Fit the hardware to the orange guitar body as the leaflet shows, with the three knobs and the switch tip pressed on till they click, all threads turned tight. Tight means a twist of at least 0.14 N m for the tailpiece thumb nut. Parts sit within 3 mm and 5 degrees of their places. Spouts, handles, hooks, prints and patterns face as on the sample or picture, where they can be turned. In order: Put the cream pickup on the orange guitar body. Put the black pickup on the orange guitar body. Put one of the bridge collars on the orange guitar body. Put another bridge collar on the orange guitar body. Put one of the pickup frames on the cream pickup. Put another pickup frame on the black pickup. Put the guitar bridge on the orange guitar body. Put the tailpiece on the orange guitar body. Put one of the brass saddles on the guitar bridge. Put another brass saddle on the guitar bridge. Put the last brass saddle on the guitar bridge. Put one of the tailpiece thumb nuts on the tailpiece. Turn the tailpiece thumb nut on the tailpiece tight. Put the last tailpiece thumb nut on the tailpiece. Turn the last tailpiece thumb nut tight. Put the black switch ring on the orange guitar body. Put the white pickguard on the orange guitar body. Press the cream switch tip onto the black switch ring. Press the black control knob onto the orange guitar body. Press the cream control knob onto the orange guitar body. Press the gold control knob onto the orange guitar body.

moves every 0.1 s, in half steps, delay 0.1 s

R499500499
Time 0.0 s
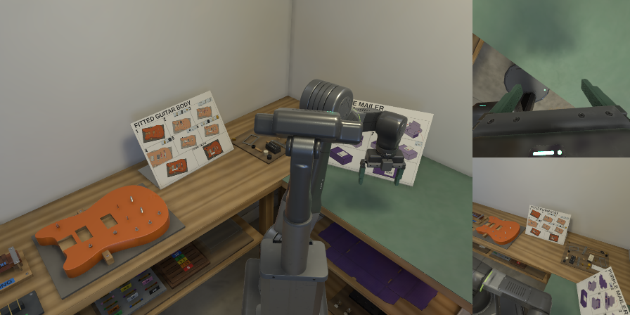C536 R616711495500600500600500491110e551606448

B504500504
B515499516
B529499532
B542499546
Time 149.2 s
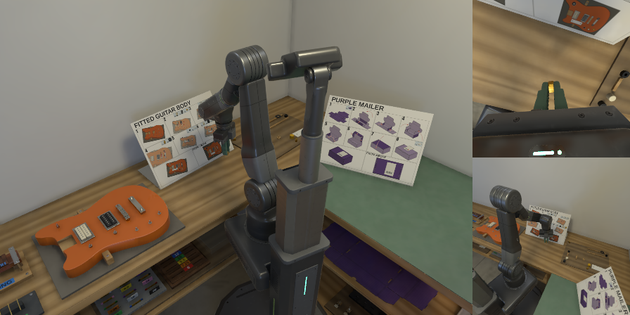C536 R478727568501600501545499589009e504604506

R414500436500510503500
R411500436499510501500
R409500437499510501500
R411500439499510501500
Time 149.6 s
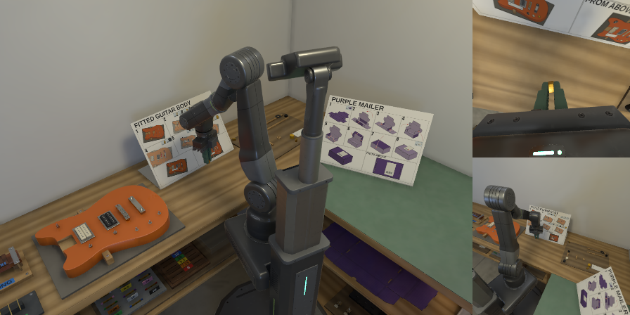C536 R459727554501600501552499585009e500604502

R412498437499510501500
R411498439499510501500
R412500437499512501500
R412500437499512501500
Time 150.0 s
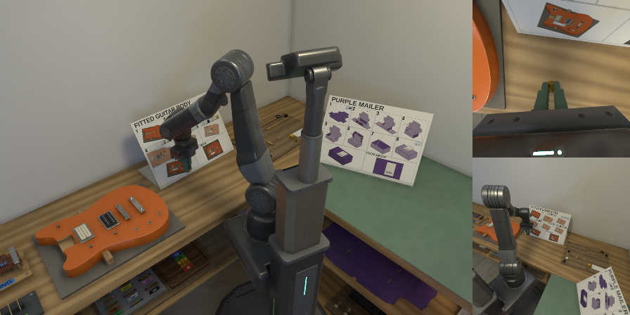C536 R439727540501600500559499581009e493605499

R409500437499510501500
R409500437499510501500
R412500437499510501500
R413498439500510503500
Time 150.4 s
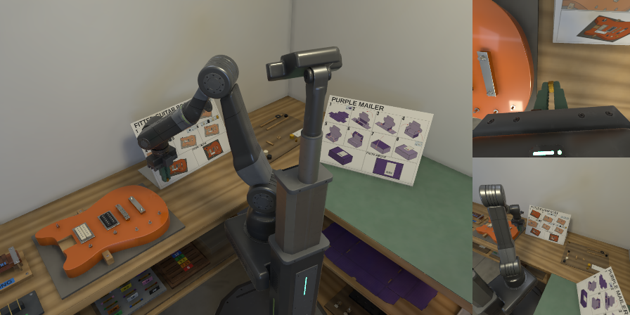C536 R420727526501600500565499576009e483608496

R413498439500510500500
R414500436500510500500
R412500437499510501500
R416504439499510501500
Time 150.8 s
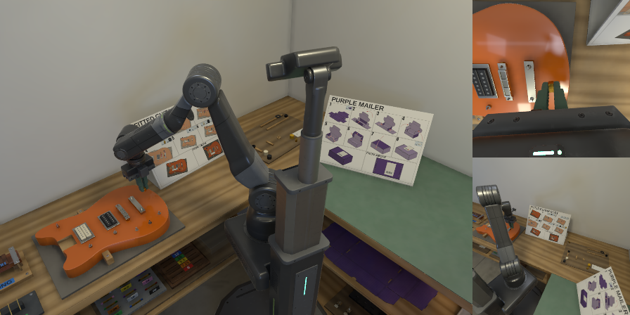C536 R401727512501600501571499570009e471613491

R422516442499510501500
R437524455500508503500
R462522472
R483514488499502501500
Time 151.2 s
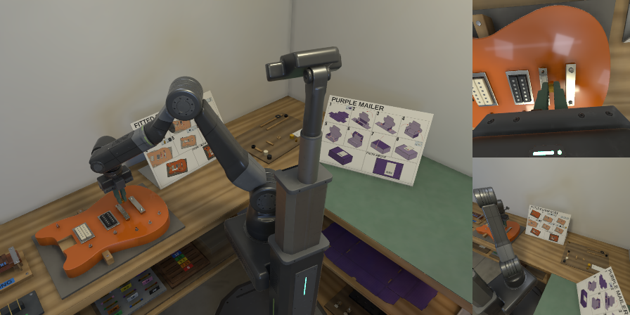C536 R383731500501600500576499565009e459619486

R496506496
hold
hold
hold
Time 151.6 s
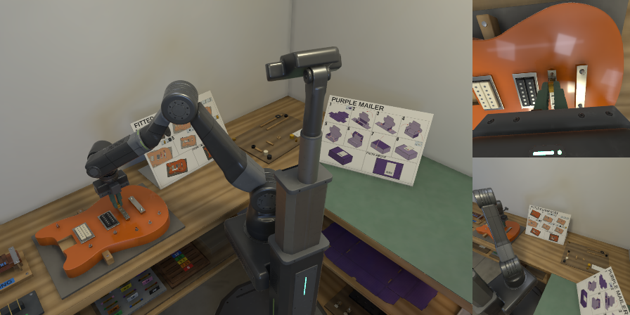C536 R381733498500600500577500564009e456621485

hold
hold
R506500503
hold
hold
R501498501
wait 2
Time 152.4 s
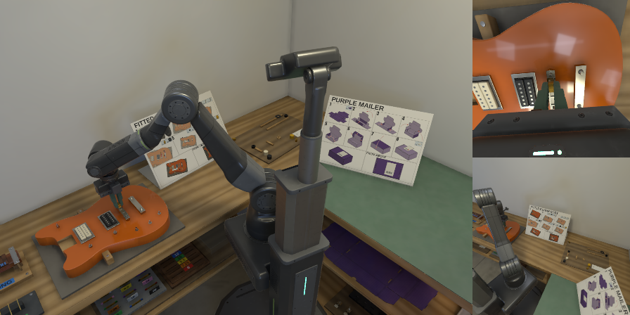C536 R381733499500600500577500564009e456621485

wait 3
R503500500
R503502500
R503506500
R503508500
R503508500
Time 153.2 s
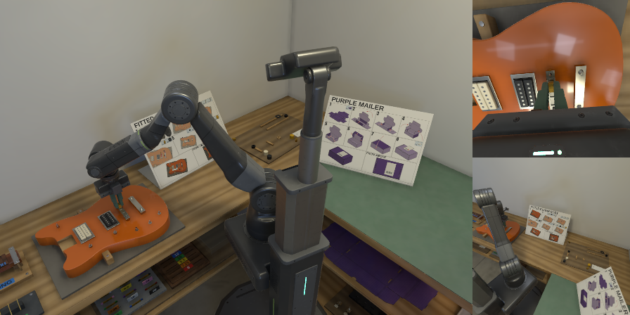C536 R382734499500600500577500564009e456621485

R501508499
R501506499
R501502501
hold
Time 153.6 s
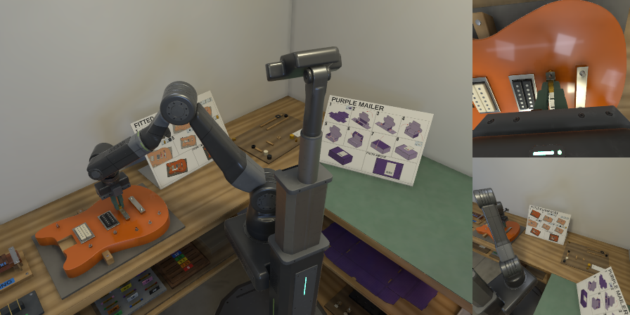C536 R382735498500600500577500564009e455622485

hold
R503502500500500500510
R503502500500500500508
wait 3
R501498501
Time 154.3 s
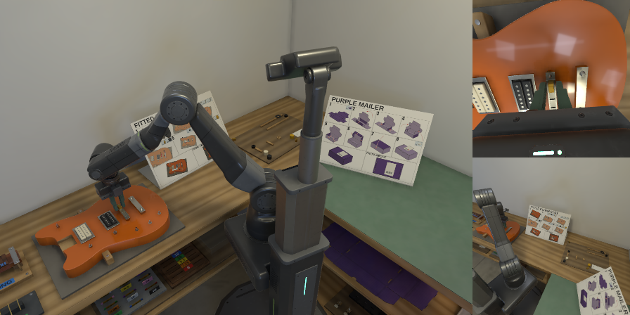C536 R382736498500600500577500564017e455622485

R501496501
R501478501
R503454500
R503454500
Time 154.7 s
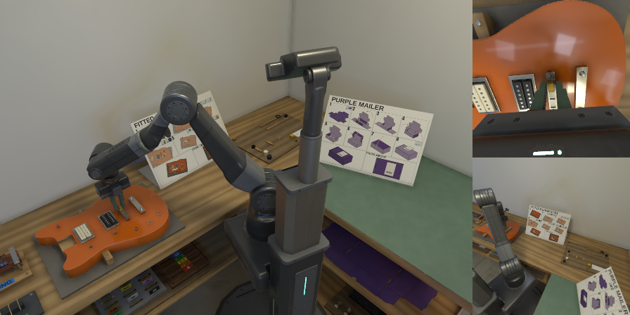C536 R382734499500600500577500564017e456621486

R506472503
R522490515501504499500
R545496529500508500500
R566496545500510500500
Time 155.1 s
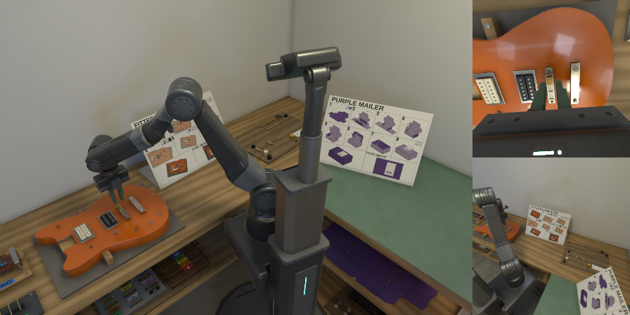C536 R383728500500600500577500563017e460619486

R582498557500512500500
R591500563500514500500
R594498563500514500500
R594498563500514500500
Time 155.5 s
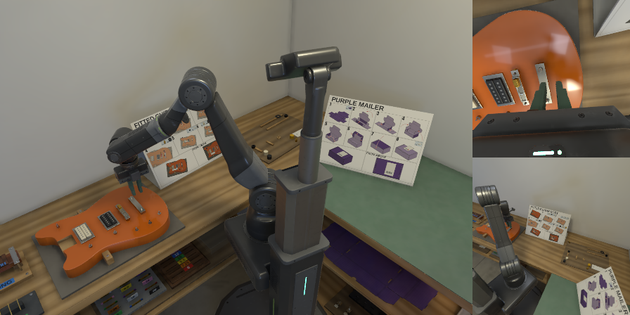C536 R400727511500600500583500556017e471613491

R592498564501514499500
R592498564501514499500
R591498563500514500500
R591500563500514500500
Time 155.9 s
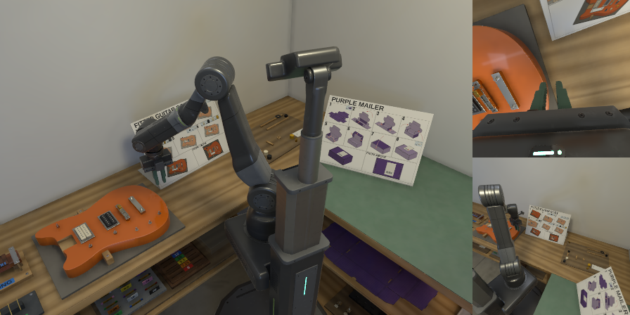C536 R420727525500600500588500547017e483608495

R594500563501514499500
R594498563501514499500
R591498563501516499500
R591498563501516499500
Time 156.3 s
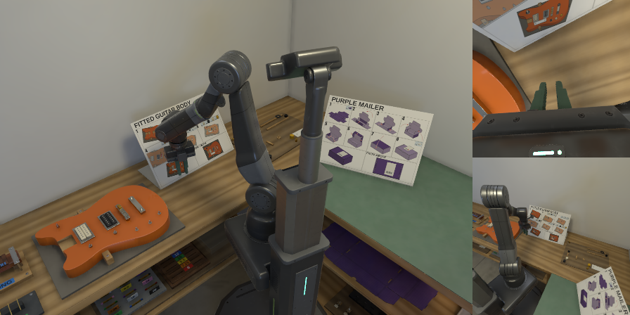C536 R440727539500600500593500537017e494605499

R592500564501514499500
R592498564501514499500
R592498564501514499500
R589498564501514499500
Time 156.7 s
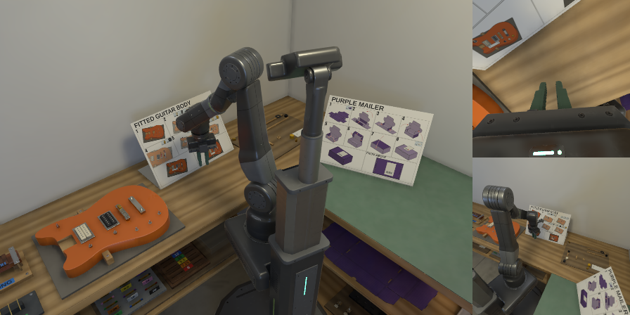C536 R460727553500600500596500526017e501604501

R589500564501514499500
R591500565501514499500
R591498565500514500500
R591498565500514500500
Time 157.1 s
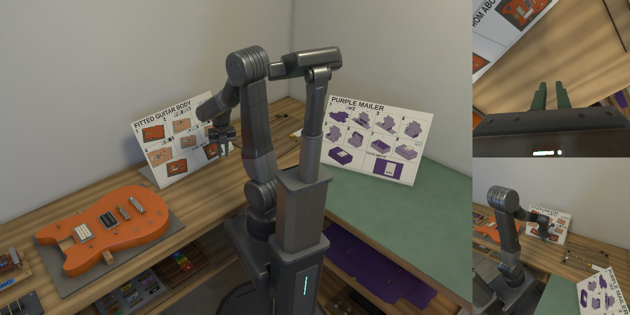C536 R480727566500600500599500516017e505604505

R592500564501514499500
R592500564501514499500
R591498565500514497500
R591498565500514497500
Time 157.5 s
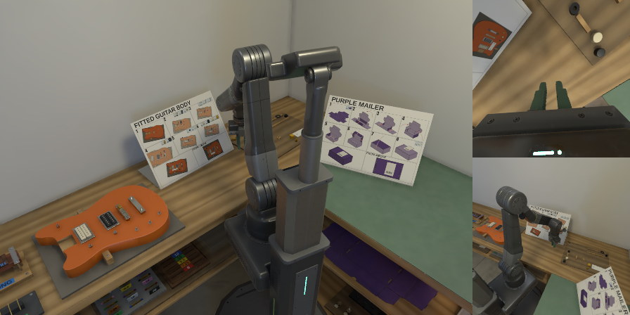C536 R500727580499600500600501505017e509605513

R591500565501514499500
R591500565501514499500
R591498565501514499500
R591498565501514499500
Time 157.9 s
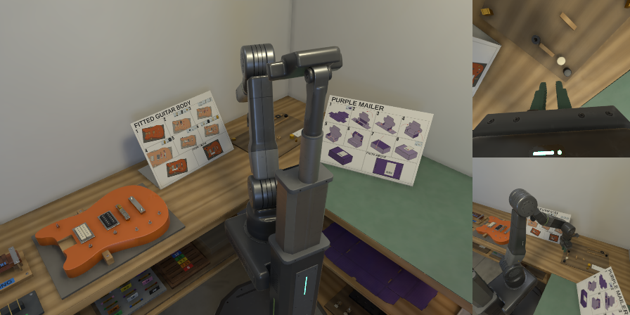C536 R520727594499600500600501494017e513608525

R591498563501514499500
R591500563500514497500
R589500561500514497500
R589506561501514499500
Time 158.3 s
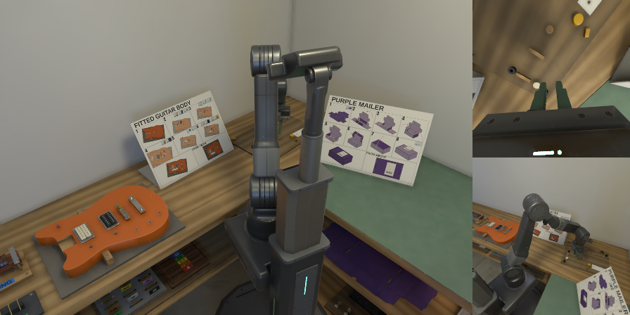C536 R540727608500600500599500483017e521613537

R589516561501514499500
R577536554500512500500
R559554541500510500500
R535548522501506499500
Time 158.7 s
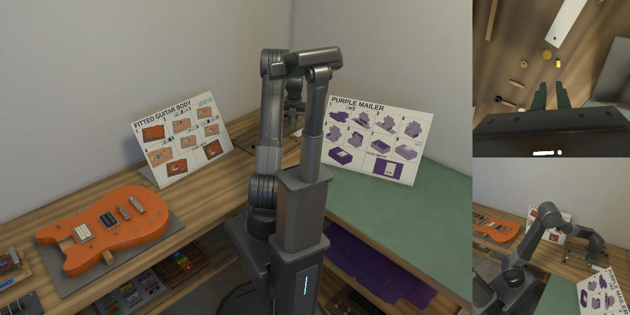C536 R559731622500600499596500473017e530622550

R513530507
R501512499
hold
hold
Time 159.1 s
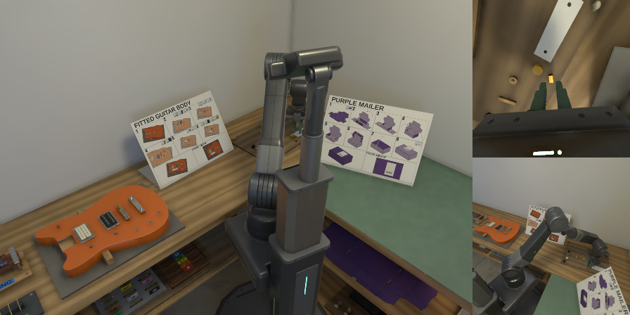C536 R564739625500600500596500471017e533627556

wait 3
R497496497
R496496496
hold
hold
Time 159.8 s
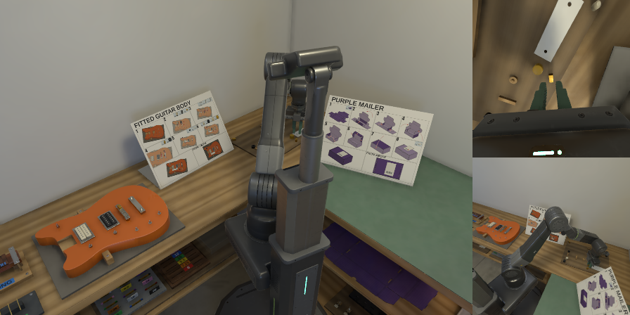C536 R564739625500600500596500471017e532627556

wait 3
R499502499
R499508499
R499520499500498500500
R500532497
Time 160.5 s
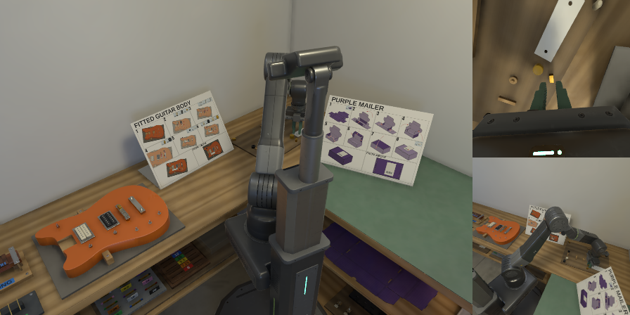C536 R563740625500600500596500471017e532627556

R500536497500498500500
R500534497500496500500
R499524496
R497514497
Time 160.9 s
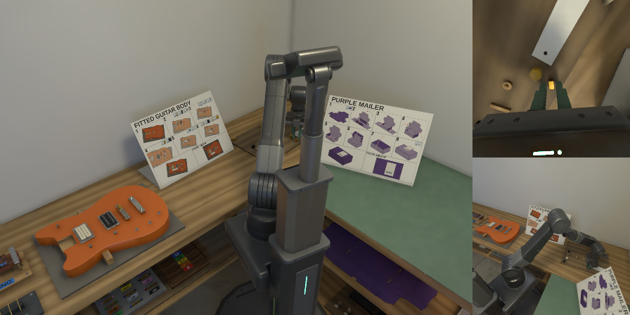C536 R564748625500600499596500473017e533630560

R499504499
hold
hold
hold
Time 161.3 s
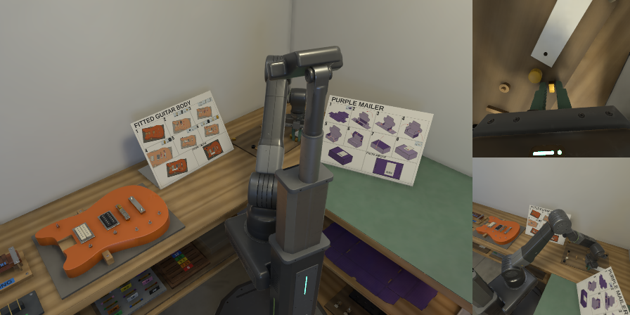C536 R564750625500600499596500474017e533631561

R500498497500500500483
hold
hold
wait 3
R499492499
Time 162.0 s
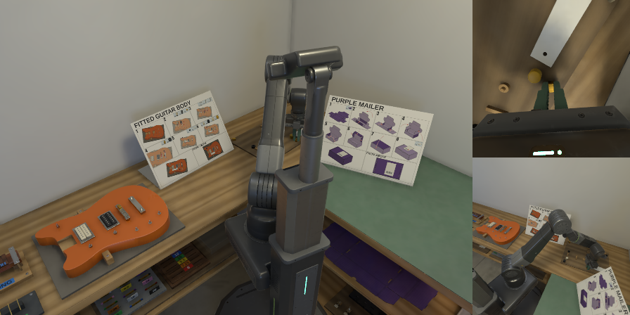C536 R564750625500600499596500474009e533631561

R497480497
R497456497
R499430496
R489414488500498500500
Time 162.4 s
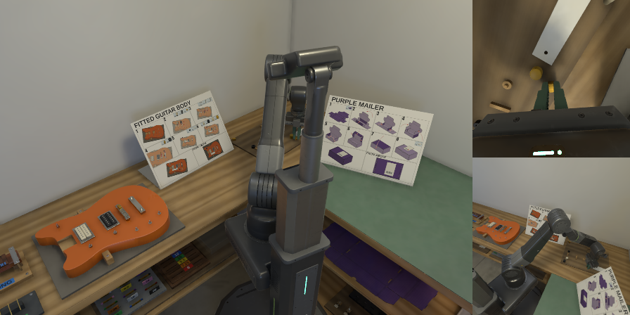C536 R563745625500600499596500474009e533629559

R468414475500494500500
R444434459500492500500
R426464443500490500500
R416488436500488500500
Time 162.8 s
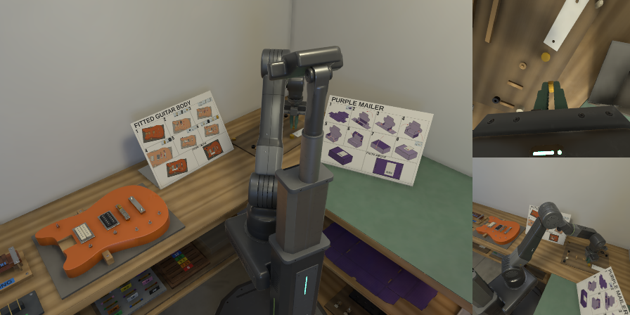C536 R557728620500600500597500477009e528620547

R412496435500486500500
R412498435499486501500
R412498435499486501500
R412500435500486500500
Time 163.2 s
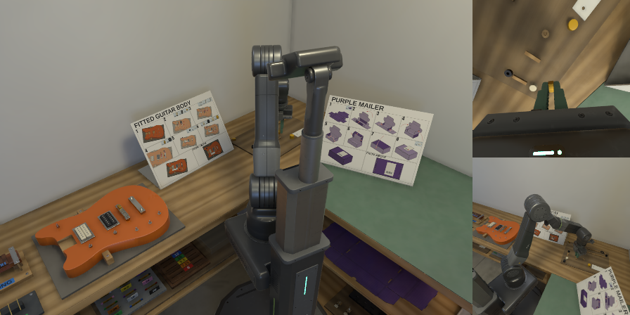C536 R538727606501600500599499487009e520612535

R414500433500486500500
R414498433500488503500
R412498435500488503500
R414500436500486500500
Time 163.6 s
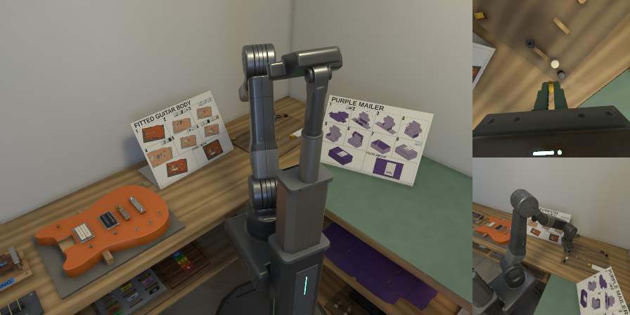C536 R519727592500600500600500497009e513607522

R414500436500486500500
R414498436499486501500
R414498436499486501500
R414500436499486501500
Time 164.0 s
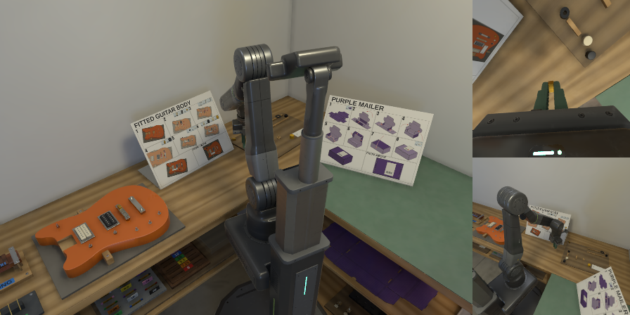C536 R500727578501600500600499508009e509605512

R412500435500488503500
R412500435500488503500
R412498437499486501500
R412498437499486501500
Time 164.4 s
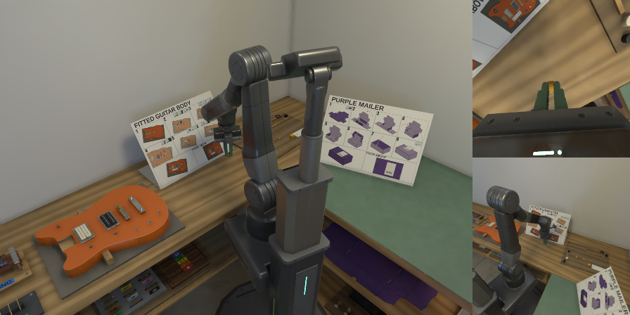C536 R481727564500600501598500517009e506603503

R412500437499486501500
R412500437499486501500
R411500436499486501500
R411500436499488501500
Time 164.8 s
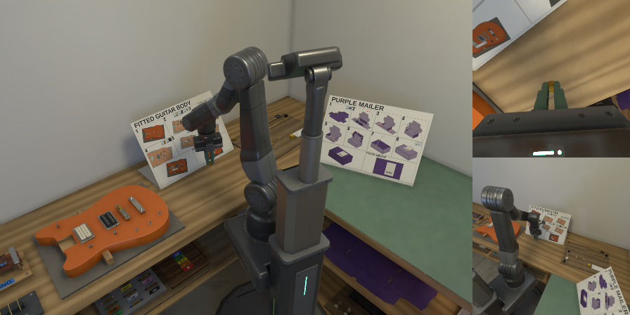C536 R462727550501600500596499528009e503603499

R412500437499488501500
R412500437499486501500
R409498437499486501500
R411498436499486501500
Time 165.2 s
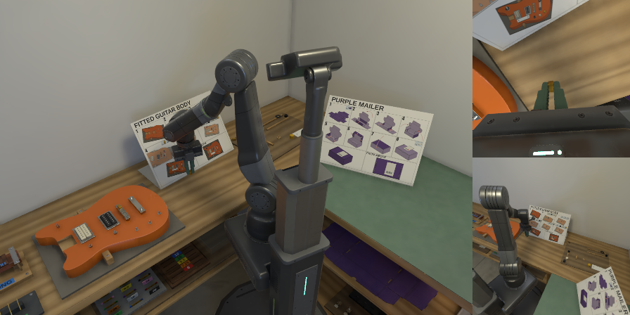C536 R443727536501600500593499538009e496604497

R412500437499486501500
R412500437499488501500
R412500437500488500500
R412500437500486500500
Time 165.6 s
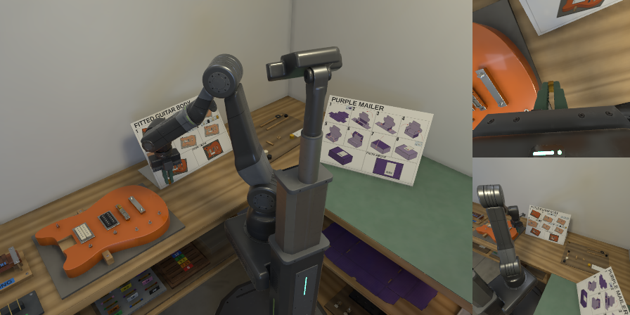C536 R423727522500600500588500547009e486607494

R412500437499486501500
R412498437499486501500
R414498436499486501500
R416506439499488501500
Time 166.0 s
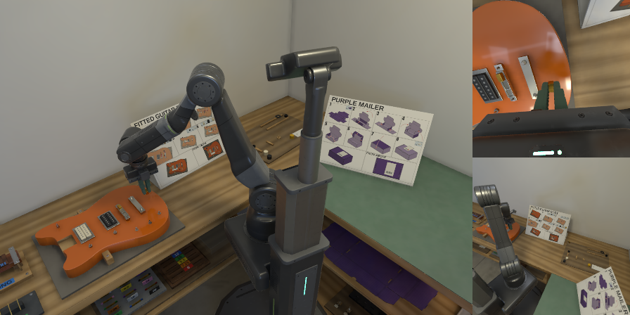C536 R404727508501600500583499556009e474611489

R422516442500488503500
R439522454500490503500
R462522472499494501500
R483516488
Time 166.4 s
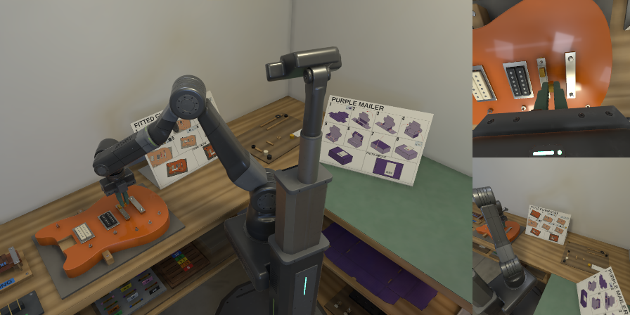C536 R387730496500600500578499563009e461618484

hold
hold
hold
R501500501
hold
